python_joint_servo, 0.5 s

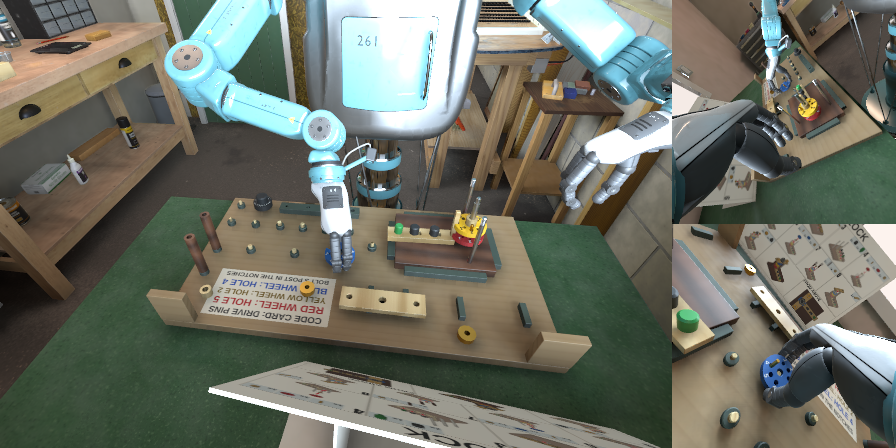R joints 65 28 -92 100 23 -66 76, 486 -62 839, 1 0 -100, 98 20 1, 51, tips 15 14 124, 24 81 125, 6 81 125. L joints 39 48 -15 92 87 -95 -58, 459 322 981, 0 1 -100, -20 98 1, 28, tips 15 -25 125, 24 -68 126, 6 -68 125. Torso joints 343. Base. Camera 925 5 1306, -74 -12 -66, -14 99 -3
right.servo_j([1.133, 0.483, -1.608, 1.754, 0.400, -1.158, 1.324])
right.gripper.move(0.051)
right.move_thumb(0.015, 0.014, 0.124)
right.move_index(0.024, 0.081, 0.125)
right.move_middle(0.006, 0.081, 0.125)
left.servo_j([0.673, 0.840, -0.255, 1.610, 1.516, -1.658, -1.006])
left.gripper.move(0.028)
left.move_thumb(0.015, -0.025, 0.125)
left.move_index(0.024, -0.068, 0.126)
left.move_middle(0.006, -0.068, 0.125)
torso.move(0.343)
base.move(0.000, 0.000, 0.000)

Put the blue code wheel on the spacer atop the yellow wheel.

right.servo_j([1.175, 0.498, -1.588, 1.811, 0.449, -1.207, 1.307])
right.gripper.move(0.037)
right.move_thumb(0.016, 0.024, 0.123)
right.move_index(0.023, 0.074, 0.124)
right.move_middle(0.006, 0.075, 0.124)
left.servo_j([0.672, 0.840, -0.256, 1.609, 1.515, -1.657, -1.008])
left.gripper.move(0.027)
